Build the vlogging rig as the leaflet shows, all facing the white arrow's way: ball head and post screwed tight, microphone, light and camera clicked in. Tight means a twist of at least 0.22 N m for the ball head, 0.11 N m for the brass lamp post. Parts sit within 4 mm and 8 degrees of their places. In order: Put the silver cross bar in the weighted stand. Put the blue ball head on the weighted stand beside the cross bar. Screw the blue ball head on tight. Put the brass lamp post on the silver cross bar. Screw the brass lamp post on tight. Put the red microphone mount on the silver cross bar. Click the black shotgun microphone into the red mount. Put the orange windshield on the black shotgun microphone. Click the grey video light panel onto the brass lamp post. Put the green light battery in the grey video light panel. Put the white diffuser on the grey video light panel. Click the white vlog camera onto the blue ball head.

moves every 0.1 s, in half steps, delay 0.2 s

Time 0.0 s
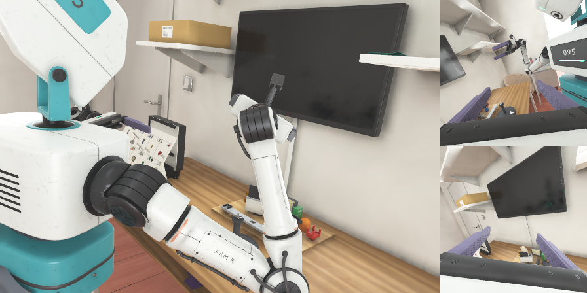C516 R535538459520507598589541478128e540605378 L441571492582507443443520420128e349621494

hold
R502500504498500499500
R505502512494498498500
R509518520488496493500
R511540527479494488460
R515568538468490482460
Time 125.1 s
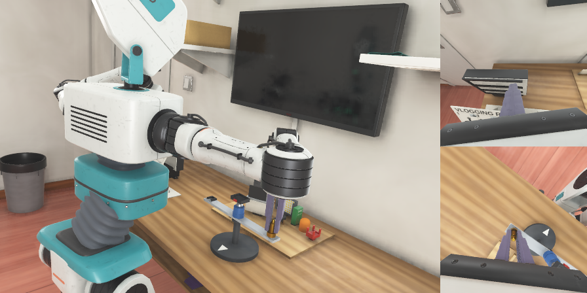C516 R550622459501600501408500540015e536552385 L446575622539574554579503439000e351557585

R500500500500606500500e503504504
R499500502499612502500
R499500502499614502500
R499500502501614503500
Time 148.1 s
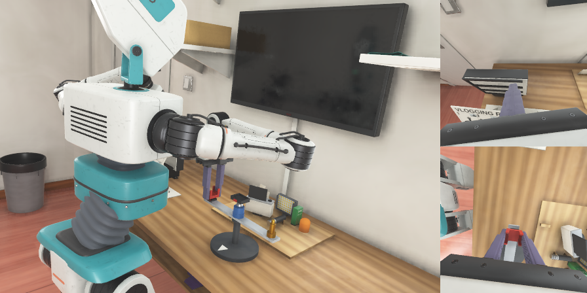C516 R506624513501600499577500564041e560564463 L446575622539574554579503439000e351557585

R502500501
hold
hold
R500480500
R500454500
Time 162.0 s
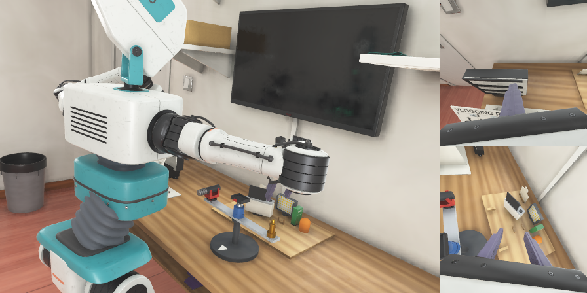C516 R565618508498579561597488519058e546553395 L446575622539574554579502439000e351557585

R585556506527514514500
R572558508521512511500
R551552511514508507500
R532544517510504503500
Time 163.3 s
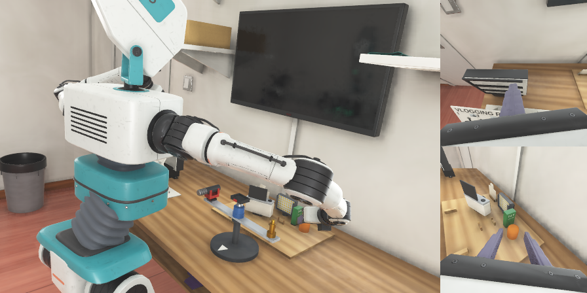C516 R595640513499557582600499501058e554564408 L446575622539574554579503439000e352557585

R497530528e512514529
R499524531
R500524530
R500520527
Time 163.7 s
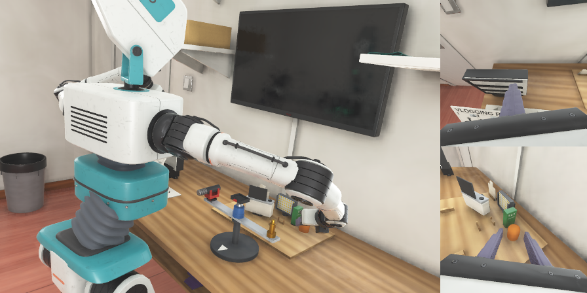C516 R594644517499556583600499502058e555566412 L446575622539574554579503439000e352557585

R499512515
hold
hold
R500500500500500500460
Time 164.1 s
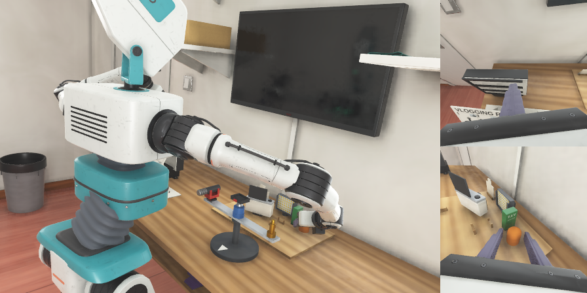C516 R594648523499556583600500502058e557569417 L446575622539574554579503439000e351557585

R500500500500500500460
R500500500500500500460
R500500500500500500460
R500500500500500500490
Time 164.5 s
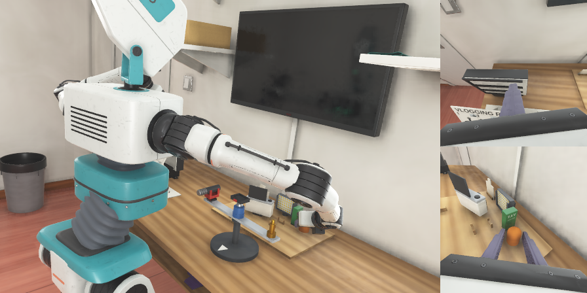C516 R594648523499556583600499502038e557569417 L446575622539574554579503439000e351557585

R500500500500500500490
R500500500500500500490
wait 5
R502476501
R504450502
R506432505498502499500
R508428511
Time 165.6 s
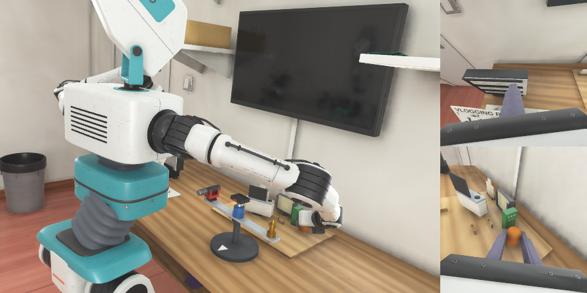C516 R594647523499556583600499502036e557568416 L446575622539574554579503439000e351557585

R512438515498500499500
R515454519
R516470522498500499500
R516486522
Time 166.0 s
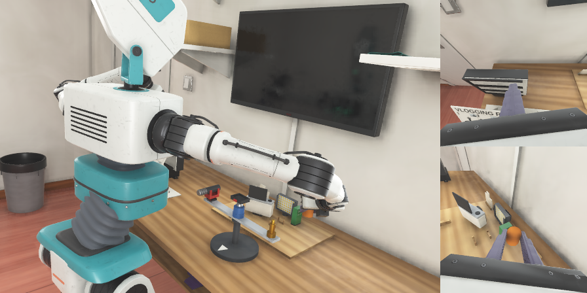C516 R596632525500558582600498501036e557563413 L446575622539574554579503439000e351557585

R516504522
R517518524502500501500
R518532525504500502500
R520542526
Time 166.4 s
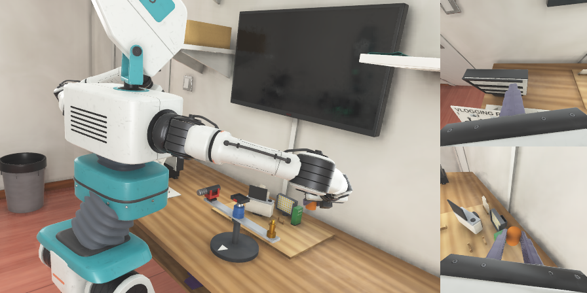C516 R600629529500558581600498501036e558563418 L446575622539574554579503439000e351557585

R519536524e511520544
R517524520
R511510513
R503504504500500500500
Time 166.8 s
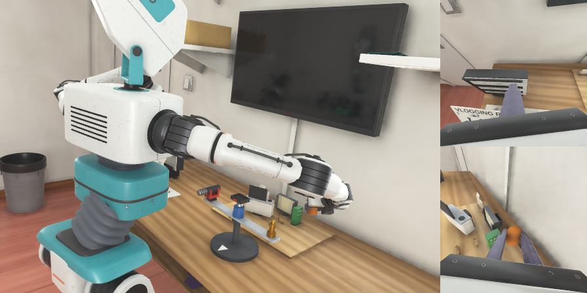C516 R604636535499557582600500501036e560568426 L446575622539574554579503439000e351557585

hold
hold
R500500500 B499500499
B493500493
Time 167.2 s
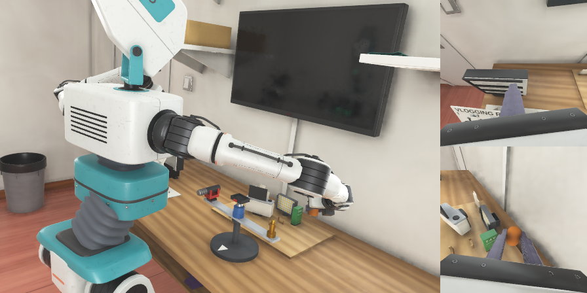C516 R605638536500557582600499501036e561569429 L446575622539574554579503439000e352557585

B480500482
B466501469
R499496493 L498496495 B454502458
B445502450
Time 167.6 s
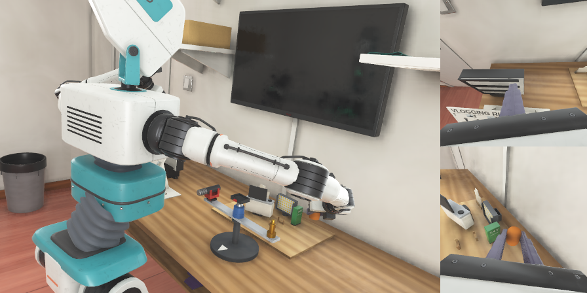C516 R604638526502557582600499498036e557569423 L448576617541575552577503436000e352557584

R499498497 L501498498 B440503445
L501498498 B439503444
B442503446
B448503452
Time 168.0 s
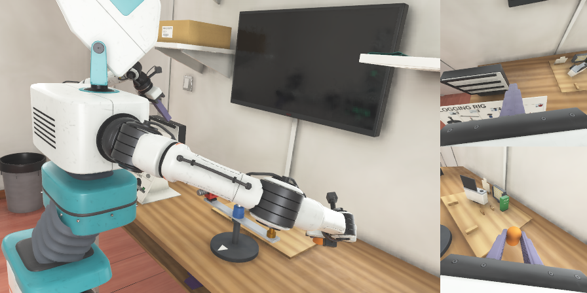C516 R594638480515557581598499482036e534569388 L454575594549574545566503425000e354557578

R501502502 B457502460
L500502502 B469501471
R501502504 B483500484
R501504506 L501502504
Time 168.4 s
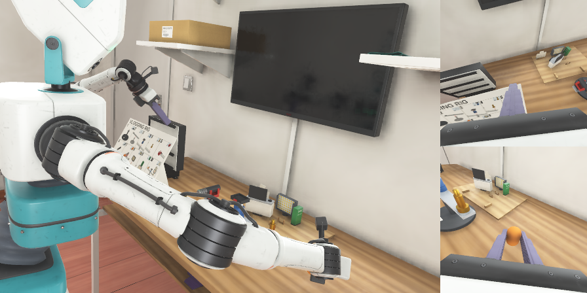C516 R579637441526557578595499469036e505569356 L456575573555574539555503417000e356557570

hold
L500502502
hold
hold
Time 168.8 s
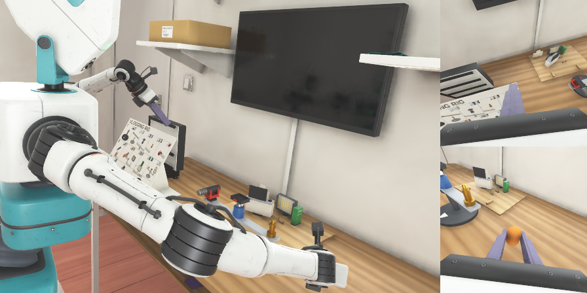C516 R577638438527557578594499467036e499569351 L457575572555574537554503416000e355557569

hold
hold
R494474503498500498500
R485446510495498493500
R472432516484494482500
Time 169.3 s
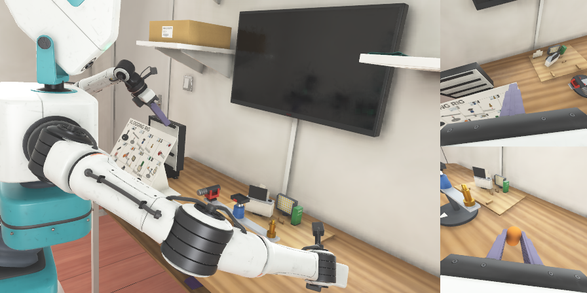C516 R577638438527557578594499467036e499569351 L456575571555574537554503416000e355557569

R461430521476490468500
R459440523475488464500
R461454523474488466500e490454486 Le500500502
R461462523474488468500e495458495
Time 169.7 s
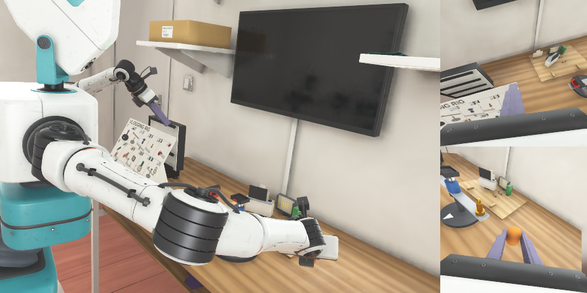C516 R572625441533561572594483472036e496559345 L456575571555574538554503416000e355557569

R458462525472486466500
R454466524466484465500
R450466527463482463500
R445464533459478458500
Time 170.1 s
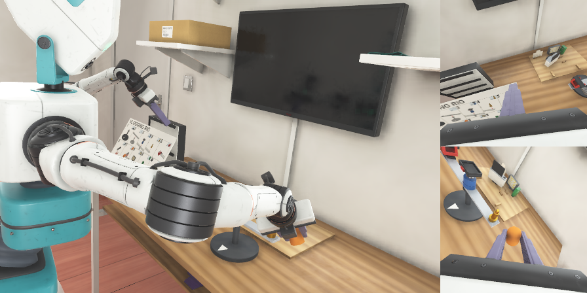C516 R562615446542565564588455487036e494551343 L456575571555574538554503416000e355557569

R439464536457474458500
R432470539455470460500
R428474543455468464500e530456561
R421478546454464468500e530448573
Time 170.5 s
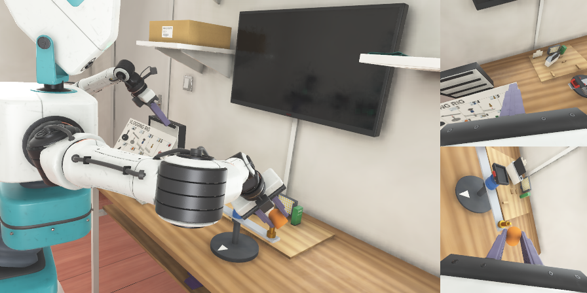C516 R550608453553567551570431518036e497547346 L456575571555574538554503416000e355557569

R415484549456460470500e526444578
R410492554459454474500
R407496558462450481500
R403502559466446485500
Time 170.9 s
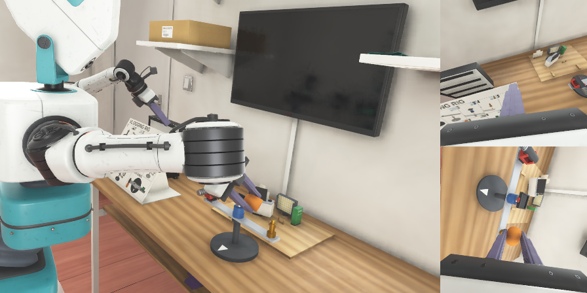C516 R533603462558569543541429558036e503536361 L456575571555574538554503416000e355557569

R401510561474440486500e503466567
R401518563481436489500
R403524563487436492500
R407532564495436493500
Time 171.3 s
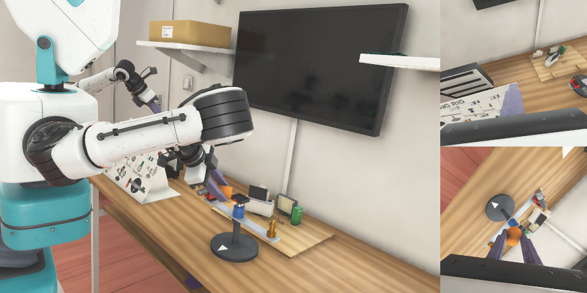C516 R512603475550573548502444583036e505527378 L456575571555574538554503416000e355557569

R415536561501440494500e510518534
R434538552503450494500
R454538542505462497500
R475534533504478499500
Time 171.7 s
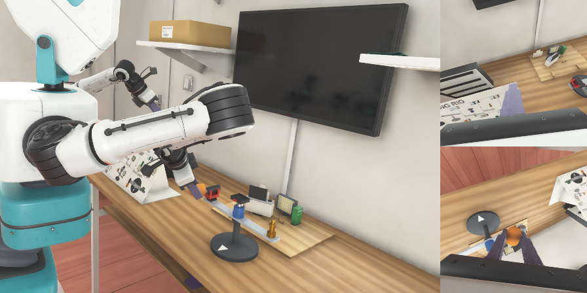C516 R492610489529573562460451577036e507528388 L456575571555574538554503416000e355557569

R496526528504490499500
R511518524
R516512516500500500500
R511506508
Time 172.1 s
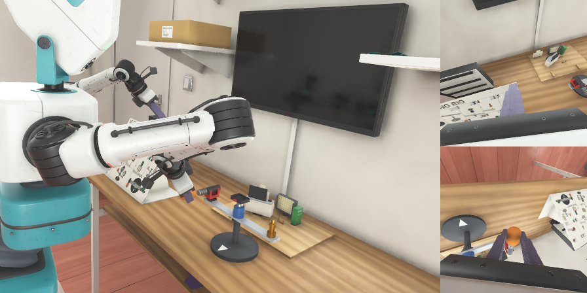C516 R486617497518571568445450567036e509535394 L456575571555574538554503416000e355557569

hold
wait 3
R502498500
R506498503
R507500505500498500500
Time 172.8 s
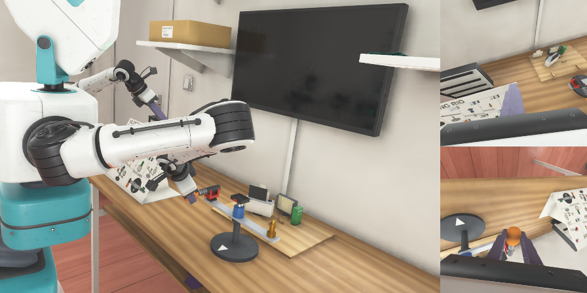C516 R488619499518571568445450567036e509536395 L456575571555574537554503416000e355557569

R507500505
R509498505500498500500
R509498505
R509500507
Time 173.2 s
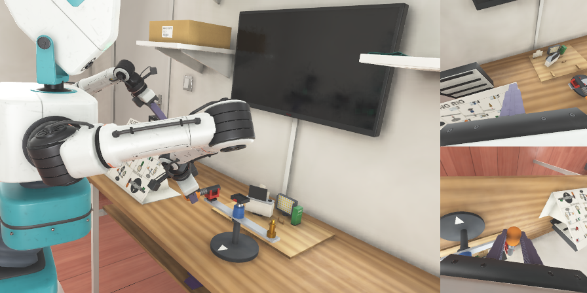C516 R489619500517571568444450566036e509536395 L456575571555574537554503416000e355557569

R507500507
R507500507
R507500507
R509500507
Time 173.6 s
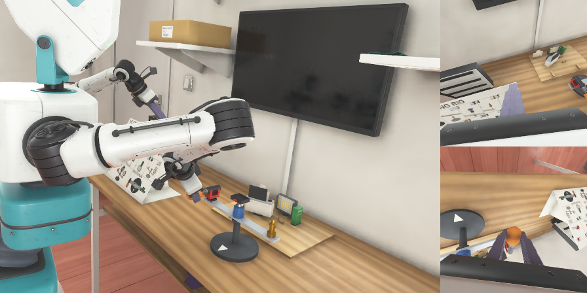C516 R491618502517571568444450566036e509535396 L456575571555574537554503416000e355557569

R509500507
R507500507e497490508
R507500507e497490508
R509500507
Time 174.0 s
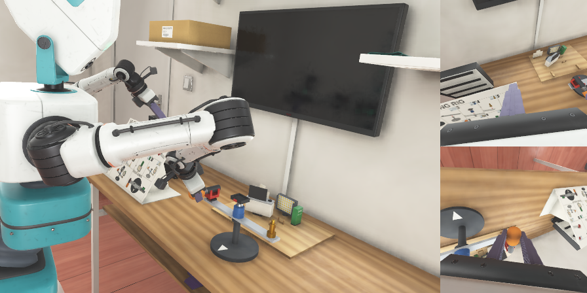C516 R493618503517571568444450566036e508535396 L456575571555574538554503416000e355557569

R509500507
R507500507
R507500507
R509500507
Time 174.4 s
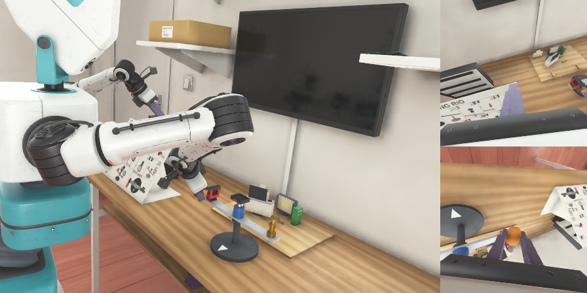C516 R495618505517571568444450566036e508533398 L456575571555574537554503416000e355557569

R509500507
R507498505
hold
hold
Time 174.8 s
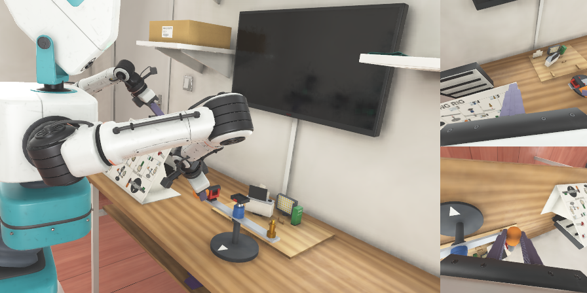C516 R496618506517571568444450566036e508533399 L456575571555574537554503416000e355557569

hold
R500500500500500500518
hold
hold
hold
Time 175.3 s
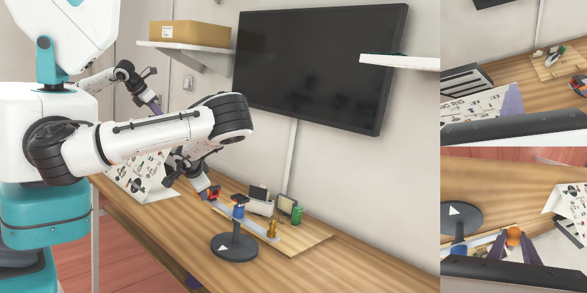C516 R497618507517571568444450566036e508533399 L456575571555574537554503416000e355557569

hold
hold
R499494494
R493476477
R491460460
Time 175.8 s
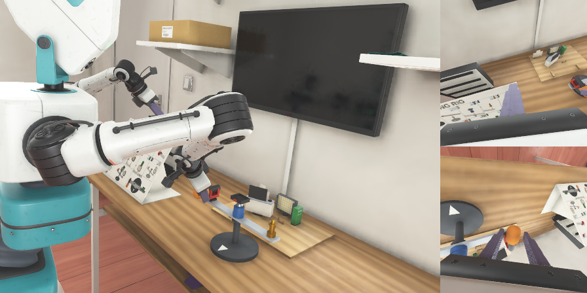C516 R497618506517571568444450566054e508533399 L456575571555574537554503416000e355557569

R488454454
R490454458
R494458473
R498456488498500500500
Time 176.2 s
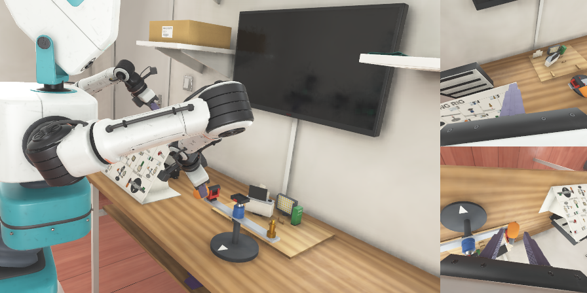C516 R495609498517571569444450565054e506528391 L456575571555574537554503416000e355557569

R502446502e482464487
R501438510e484468488
R503444510e483470492
R501458506502500500500e485474492
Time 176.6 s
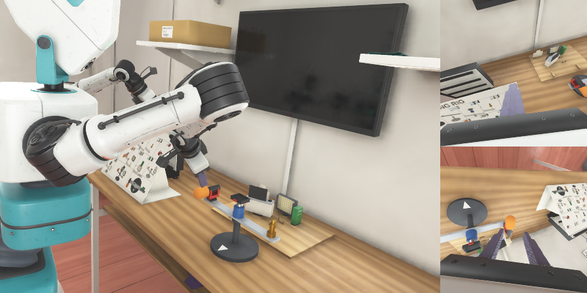C516 R494598496517571568444450566054e502520385 L456575571555574537554503416000e355557569

R500480502
hold
hold
hold
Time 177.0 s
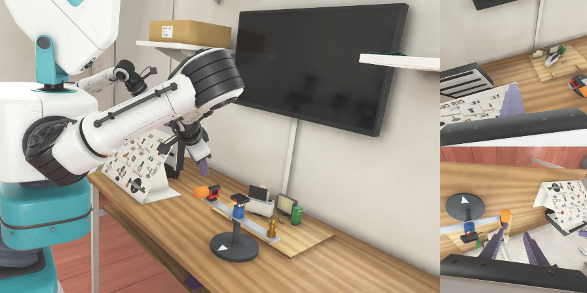C516 R494591497517571569444450566054e500515383 L456575571555574537554503416000e355557569

hold
B501500500
B505500494
B515500480
B527499464
L508502501 B538498450
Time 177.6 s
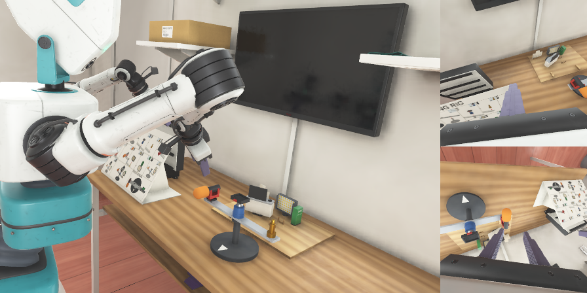C516 R496591497518571569445450566054e500515383 L459575571556574537553503415000e356557570

R504502498 B546498440
L504500498 B552497433
B553497430
R502502500 B551497432
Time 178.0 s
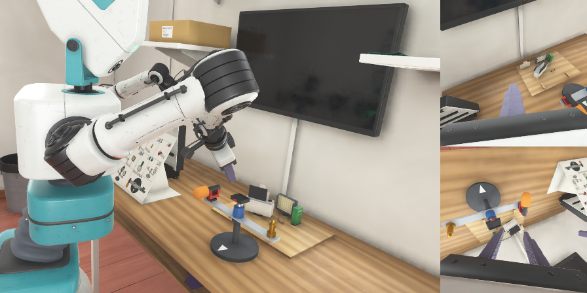C516 R520591487529571565456450574054e505515375 L496575567561574527538503408000e389557580

B546497438
B539497448
B529498461
R498498501 L496498501 B518500477
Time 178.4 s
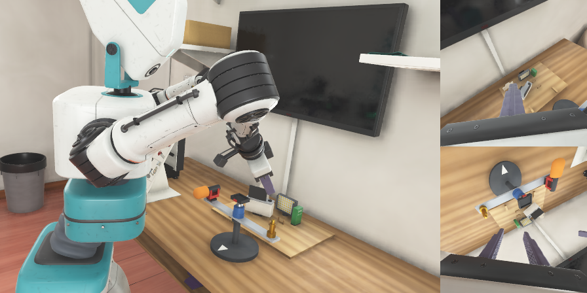C516 R548591470540571558471450581054e510515363 L539575553565575515519503402000e439557588

hold
R497496503 L493498504
R497498503
R500500500
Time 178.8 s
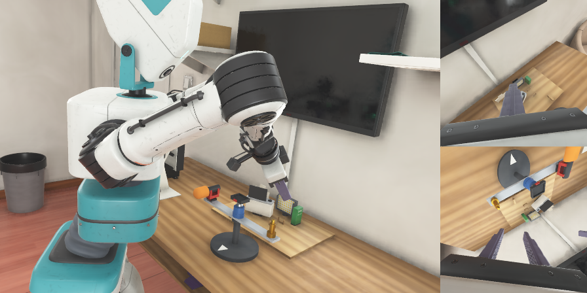C516 R555591464544571556476450583054e512515358 L551575548566575511514503401000e459557588

hold
hold
L500500500
hold
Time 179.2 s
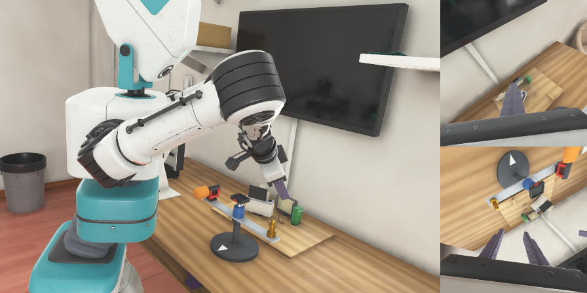C516 R554591465544571556476450583054e512515359 L550575548566574511514503401000e457557588

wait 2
E504500
E523499
E553499
E587498
E614498
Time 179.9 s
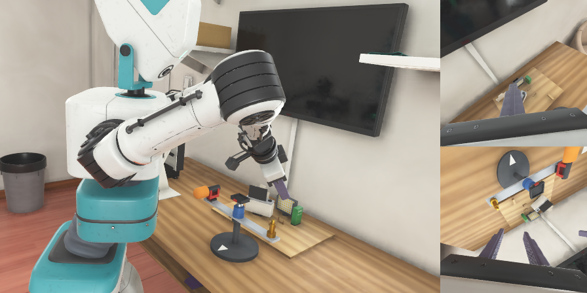C516 R555591465544571556476450583054e512515359 L551575548566574511514503401000e458557588

E627497
E622497
E602498
E567499
